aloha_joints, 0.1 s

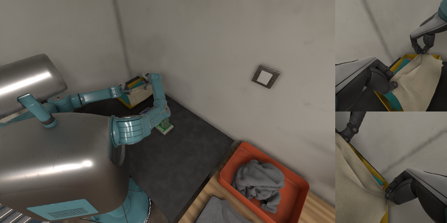R joints 53 29 -22 61 54 -45 -34, 711 -316 108, 37 -2 -93, 83 46 32, 0, tips 15 41 124, 21 54 126, 4 54 124. L joints 78 -17 -93 49 22 -59 103, 613 -172 106, 26 -31 -91, -96 -17 -22, 0, tips 16 -39 123, 22 -52 125, 4 -52 124. Torso joints 305. Base. Camera -281 -326 903, 64 -10 -76, -15 -99 1
[1.369, -0.295, -1.625, 0.862, 0.378, -1.025, 1.798, 0.00, 0.016, -0.039, 0.123, 0.022, -0.052, 0.125, 0.004, -0.052, 0.124, 0.925, 0.500, -0.391, 1.061, 0.941, -0.784, -0.586, 0.00, 0.015, 0.041, 0.124, 0.021, 0.054, 0.126, 0.004, 0.054, 0.124, 0.305, 0.000, 0.000, 0.000]

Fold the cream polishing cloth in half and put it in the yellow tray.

[1.368, -0.296, -1.626, 0.860, 0.378, -1.023, 1.798, 0.00, 0.016, -0.047, 0.121, 0.021, -0.046, 0.123, 0.004, -0.051, 0.124, 0.926, 0.498, -0.391, 1.057, 0.941, -0.782, -0.588, 0.00, 0.016, 0.050, 0.121, 0.021, 0.048, 0.123, 0.004, 0.052, 0.123, 0.305, -0.001, 0.000, -0.001]
